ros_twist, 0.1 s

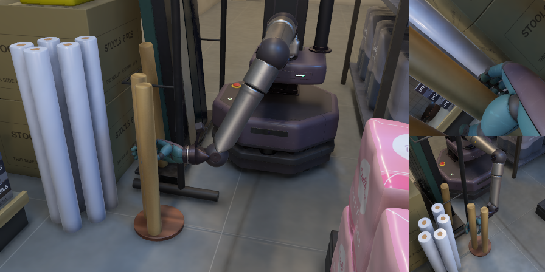R 611 -362 261, 72 -69 -6, -69 -72 2, 61, tips 14 9 125, 21 85 126, 4 85 125, -13 86 121, -28 88 109. Camera 1540 86 873, -85 -22 -47, -25 97 0

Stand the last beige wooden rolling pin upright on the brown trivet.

twist: {linear: {x: -0.053, y: 0.061, z: 0.007}, angular: {x: 0.01, y: -0.03, z: -0.04}}
gripper: {position: 0.062}
thumb: {thumb_x: 0.000, thumb_y: 0.000, thumb_z: 0.000}
index: {index_x: 0.000, index_y: 0.000, index_z: 0.000}
middle: {middle_x: 0.000, middle_y: 0.000, middle_z: 0.000}
ring: {ring_x: 0.000, ring_y: 0.000, ring_z: 0.000}
little: {little_x: 0.000, little_y: 0.000, little_z: 0.000}
